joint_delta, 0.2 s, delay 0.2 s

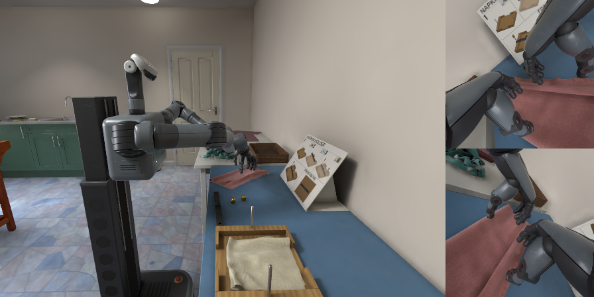R joints 94 6 -95 72 69 -39 52, 549 278 67, -4 3 -100, 67 75 0, 64, tips 17 6 124, 27 87 125, 6 88 125, -16 87 121. L joints 48 103 -74 121 57 -29 52, 543 382 70, 1 -3 -100, -100 7 -1, 64, tips 17 -6 123, 27 -87 125, 6 -87 125, -16 -87 121. Torso joints 598. Base. Camera 369 -917 502, 4 97 -25, 100 -4 0

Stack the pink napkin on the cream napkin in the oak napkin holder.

R489474520435581523346499t500500500i500500500m500500500r500500500 L439563505596309431819499t500501500i500500500m500500499r500500500 B500500500
